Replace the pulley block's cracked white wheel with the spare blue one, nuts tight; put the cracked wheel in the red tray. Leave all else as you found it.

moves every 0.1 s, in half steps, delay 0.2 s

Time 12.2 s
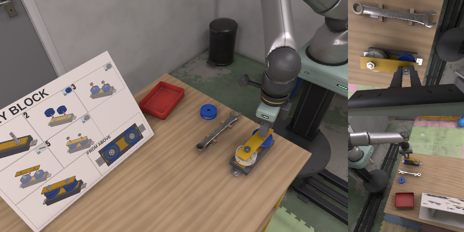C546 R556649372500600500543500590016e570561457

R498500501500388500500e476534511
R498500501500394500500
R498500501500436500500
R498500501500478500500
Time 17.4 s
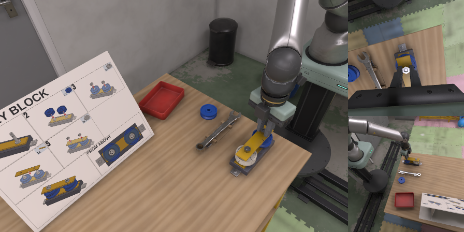C546 R556649372500600500567500425016e584549448

R501500502500388500500
R501500502502386499500
R501500502502386499500e468528519
R501500502500388500500
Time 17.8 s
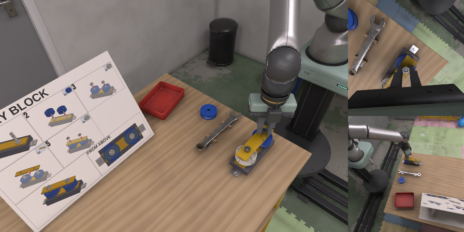C546 R556649372500600500600500504016e577553453

R501500502500388500500
R501500502500388500500e469534517
R501500502500386500500
R501500502500388500500
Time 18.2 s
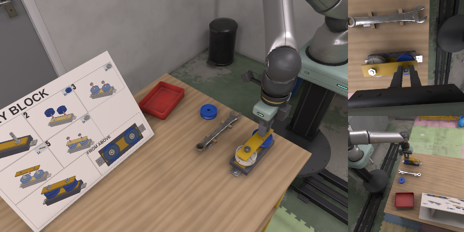C546 R556649372500600500562500579016e571559456

R501500502500388500500e474536512
R501500502500386500500
R500500500500394500500
R500500500500436500500
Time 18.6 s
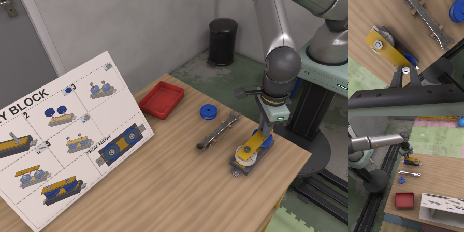C546 R556649372500600500479500598016e565567460

R500500500500480500500
hold
hold
R500500500500500500510
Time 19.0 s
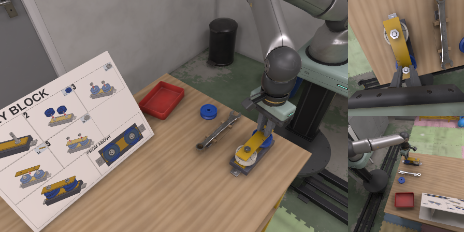C546 R556649373500600500443500582016e563571461

hold
hold
hold
R500500500500526500500e502498499
R500500500500572500500
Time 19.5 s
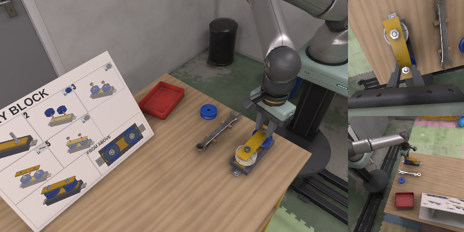C546 R556649373500600500443500582026e563571461

R500500500500602500500
R500500500500610500500e521468488
R500500500500612500500
R500500500500612500500e523470487
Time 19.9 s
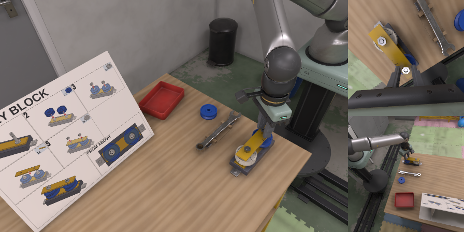C546 R556649373500600500487500599026e565567460

R500498500500612500500
R501500502502612499500
R500498500500612500500e526472482
R499500498500612500500
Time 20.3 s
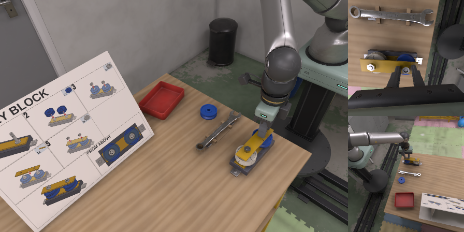C546 R556649373500600500567500575026e570560457

R501500502500612500500
R502500499500612500500e528476482
R500500500500614500500
R498500501500614500500
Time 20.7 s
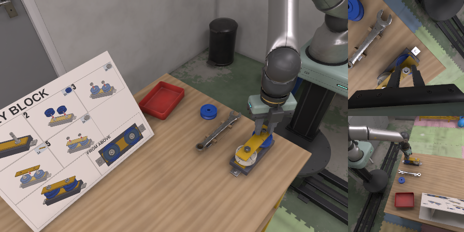C546 R556649373500600500600500498026e577554453

R502498499500612500500
R500500500500612500500e526484482
R498500501500612500500
R500500500500612500500
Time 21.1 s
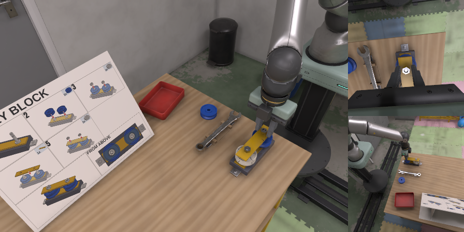C546 R556649373500600500563500422026e584549448

R502498499500612500500
R500500500500612500500e524490483
R498500501500610500500
R500500500500612500500
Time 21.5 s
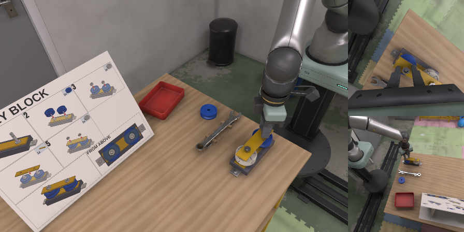C546 R556649373500600500481500402026e590545443

R502500499500612500500
R500500500500612500500e524494483
R500500500500588500500
R500500500501546502500
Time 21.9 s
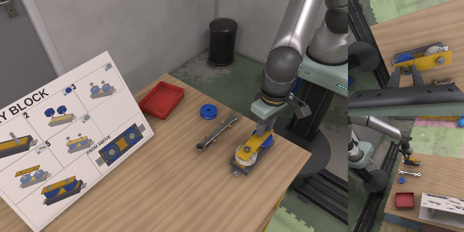C546 R556649373500600500413500451026e596543439

R500500500501516502487
hold
hold
hold
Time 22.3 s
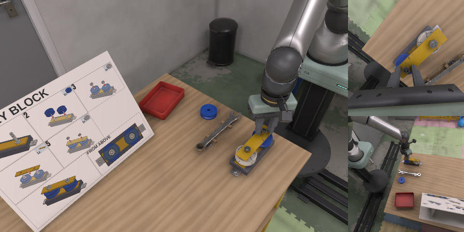C546 R556649373500600500400500492020e599543436

R500500500500472500500
R500500500500426500496
R501500502500396500500e473506522
R501500502500388500500
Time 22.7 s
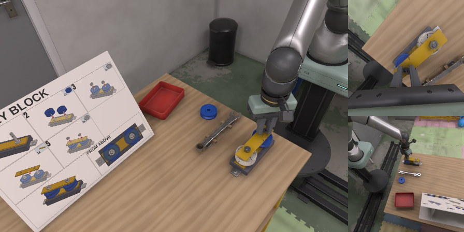C546 R556649373500600500401500484017e599543437

R501500502500388500500
R501500502502388499500
R501500502502388499500e469512521
R501500502500386500500
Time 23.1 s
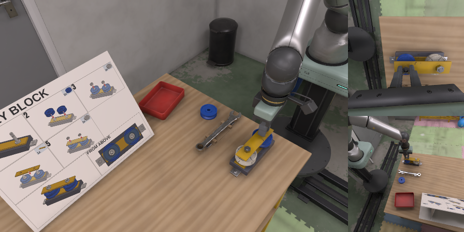C546 R556649372500600500446499416016e593544441

R501500502499386498500
R501500502502388499500e469518521
R501500502502388499500
R501500502502388499500
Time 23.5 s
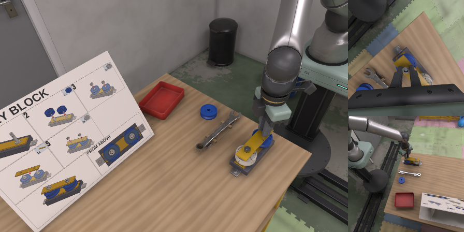C546 R556649372500600499530500404016e587547446

R501500502500388500500e469522521
R501500502500386500500
R501500502502386499500
R501500502502386499500e468528519
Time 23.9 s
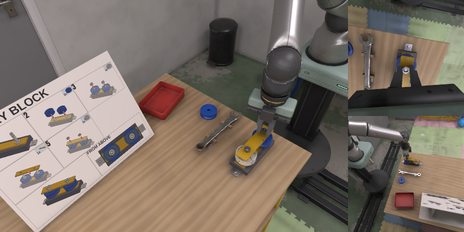C546 R556649372500600500592500460016e580551451

R501500502500386500500
R501500502500388500500
R501500502500388500500e469532517
R501500502500388500500
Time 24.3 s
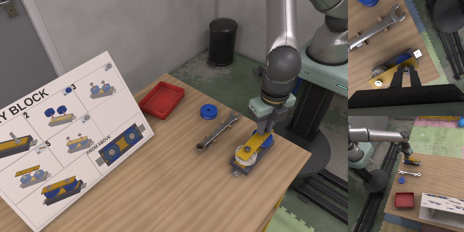C546 R556649372500600500589500546016e573557455

R501500502500388500500e473534514
R501500502500386500500
R501500502500386500500e476536511
R501500502500388500500
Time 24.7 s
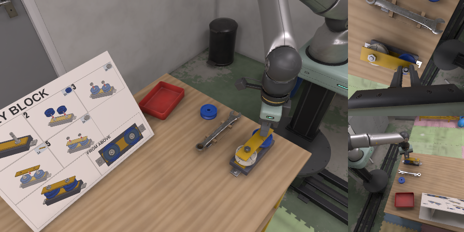C546 R556649372500600500523500597016e567564459

R501500502500414500500
R501500502500460500500
R500500500500490500500
hold
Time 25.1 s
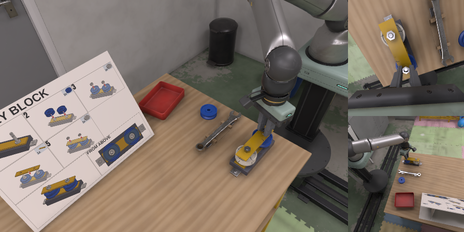C546 R556649373500600500447500585016e563571461

hold
R501500502500500500510
hold
hold
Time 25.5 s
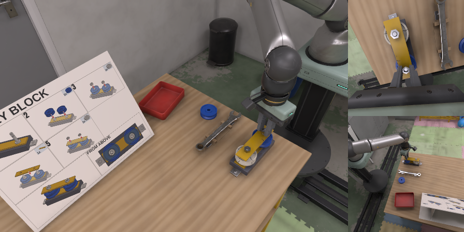C546 R556649373500600500443500582016e562571461

hold
R499500498500526500500e501498498
R499500498500572500500
R500500500500604500500
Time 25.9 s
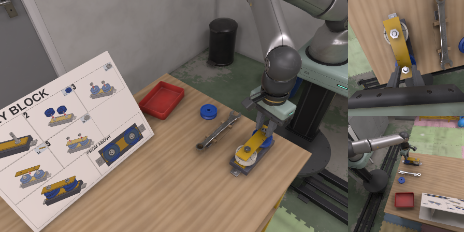C546 R556649373500600500445500583026e562571461

R500498500500612500500e522468490
R500500500500612500500
R500500500500612500500
R502498499500612500500e525470485
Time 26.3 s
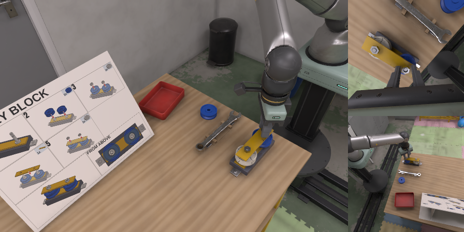C546 R556649373500600500519500598026e566566459

R500500500500612500500
R498500501500612500500
R502498499500612500500e528472482
R500500500500612500500
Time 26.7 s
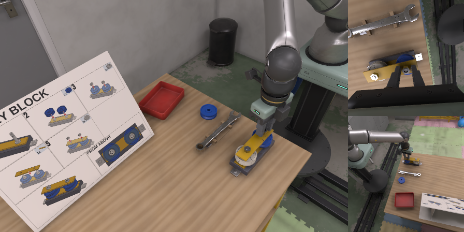C546 R555649373500600500587500549026e572558456

R500500500499614498500
R500498500500612500500e528478482
R501500502500612500500
R500502500500612500500
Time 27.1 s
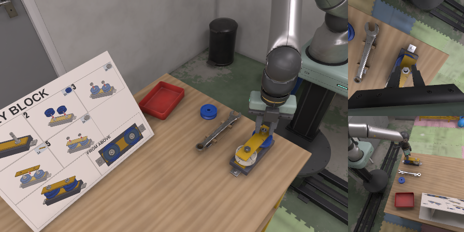C546 R556648373500600500594500465026e579552452

R500500500500612500500
R500498500500612500500e526486482
R500498500500612500500
R500500500500612500500
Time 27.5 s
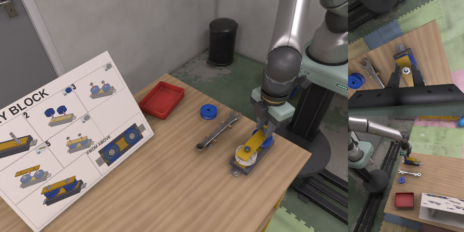C546 R556649373500600500534500406026e586548447

R500500500500612500500
R500500500500612500500e524490481
R500500500500612500500
R500500500500612500500
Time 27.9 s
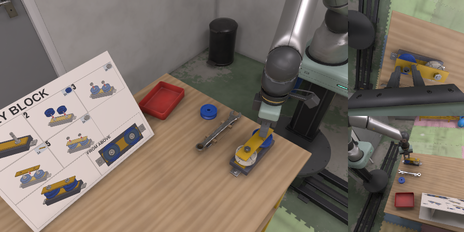C546 R556648373500600500451500413026e592545442

R502500499500612500500
R500500500500588500500e517496487
R500500500501546502500
R498500501501516502487
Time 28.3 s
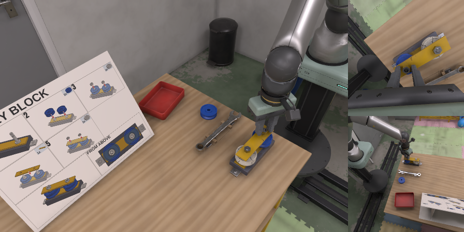C546 R556649373501600500402500479026e598543438

hold
hold
hold
hold
hold
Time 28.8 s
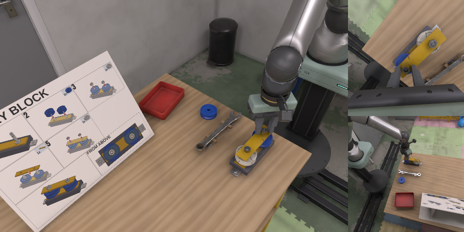C546 R556649373500600500400500492026e599543437

R500500500500474500500
R500500500500428500496
R500500500500398500500
R500500500499390498500e469508523
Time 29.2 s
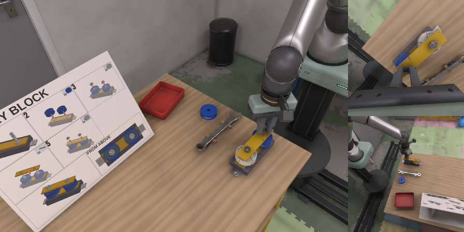C546 R556649373500600500401500484017e598543437

R500500500499388498500
R500500500500388500500
R502500501500388500500e471512523
R502500501500388500500
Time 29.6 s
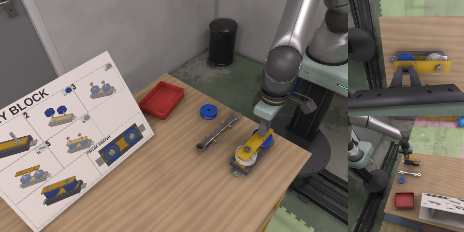C546 R556649373500600500445500417016e593544442

R502500501502388499500
R502500501502388499500e469518521
R502500501500388500500
R501500502500390500500
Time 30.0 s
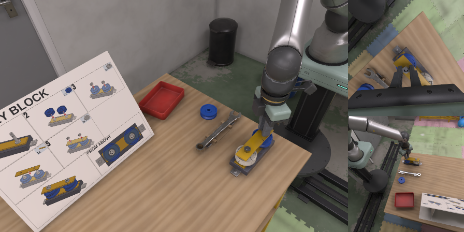C546 R555648372500600500528500404016e587547446

R501500502502388499500e469522521
R501500502502388499500
R501500502502388499500
R501500502502388499500e468528519
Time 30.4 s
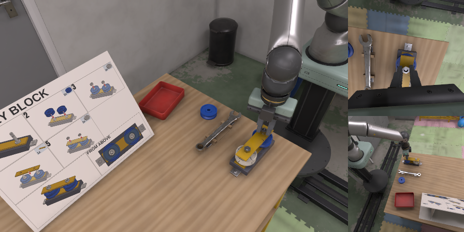C546 R556648372500600500591500459016e580551451

R501500502500388500500
R501500502500388500500
R501500502500388500500e471532516
R501500502500390500500
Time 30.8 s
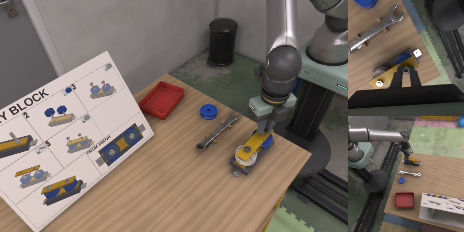C546 R556648372500600500591500542016e573557455

R501500502500388500500
R499500502500388500500e473536514
R499500502500388500500
R499500502500388500500
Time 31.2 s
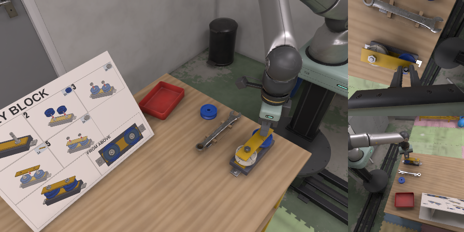C546 R556648372500600500527500596016e568564459

R500498500500412500500e483526507
R500494500500456500500
R500494500500484500500
hold
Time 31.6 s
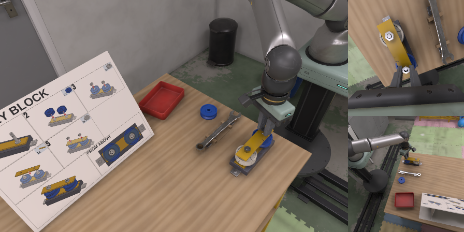C546 R556648373500600500450500587016e563571461

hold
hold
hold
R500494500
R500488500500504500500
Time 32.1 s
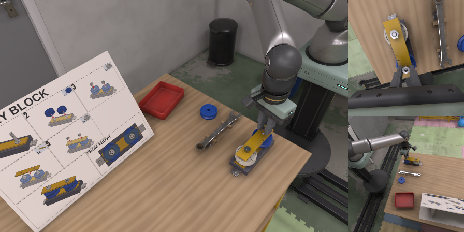C546 R556647373500600500444500583016e562571461

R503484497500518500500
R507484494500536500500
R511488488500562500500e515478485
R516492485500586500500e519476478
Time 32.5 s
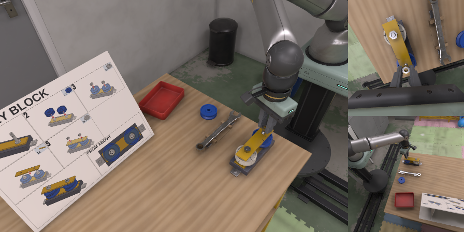C546 R556645372500600500453500588017e563569461

R521500479500596500500e525474470
R526510474500598500500e526476466
R526520474500598500500e524482462
R526528474500598500500e522486460
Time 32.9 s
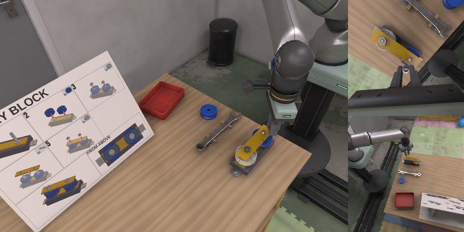C546 R560644368500600500516500599017e568564457

R526536474500598500500e521490459
R526540474500598500500e523492456
R523544477500596500500e521496459
R520544482500594500500e521498463
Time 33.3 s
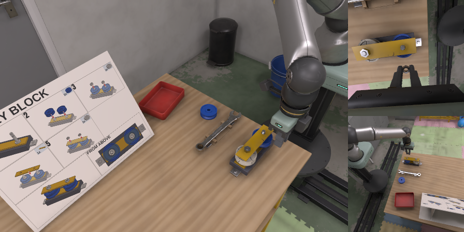C546 R566651362500600500579500561016e573561448

R513542488500574500500e515502471
R509538493500548500500e506506477
R503532497500524500500e498510486
R501526498
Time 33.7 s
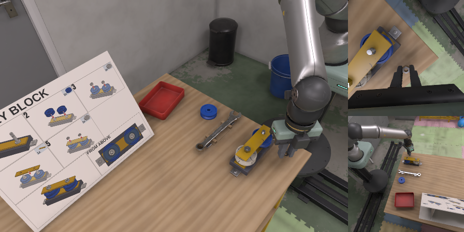C546 R570660359500600500600500504016e577560439

R500516500
R500506500500500500514
R500502500
hold
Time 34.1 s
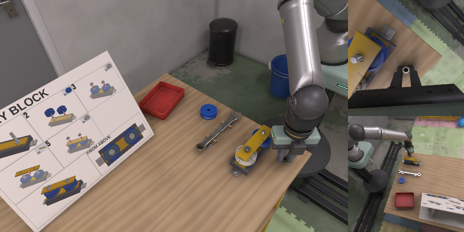C546 R570665358500600500600500497020e577563437

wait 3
R500484500
R498466501500504500500
R494454502500518500500
R487448499500538500500
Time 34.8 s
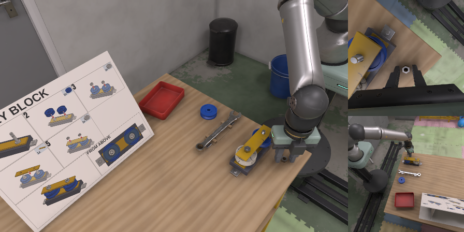C546 R570664358500600500600500497030e577562437

R477446498500568500500
R466450499500590500500e523476502
R456458498500600500500e518484497
R449466498500602500500e514490492
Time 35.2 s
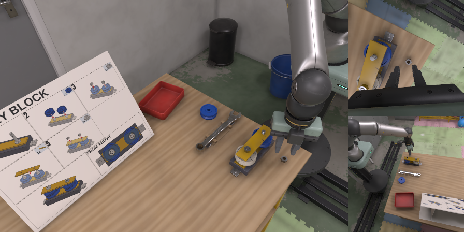C546 R567653358500600500594500466030e581556439

R447476496500602500500e511496488
R448484498500602500500e508502485
R448490498500602500500e505508482
R448496498500602500500e505512480
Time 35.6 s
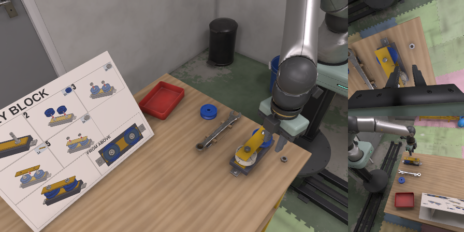C546 R556645358500600500543500410030e585554437

R454502499500602500500e504512478
R462506498501598502500e503510480
R473512499501578502500
R483516499500550500500
